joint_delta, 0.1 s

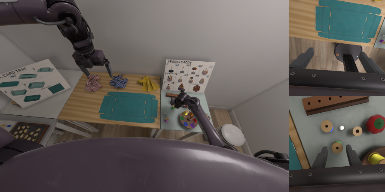R joints 6 21 -15 83 -36 -65 66, 503 -242 71, 25 -6 -97, -24 -97 0, 44. L joints 139 45 -131 108 -77 30 145, 462 249 463, 0 0 -100, 0 -100 0, 110. Torso joints 875. Base. Camera 124 4 821, 52 3 -85, 5 -100 0

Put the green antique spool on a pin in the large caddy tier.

R505505482480521518493500 B500500500
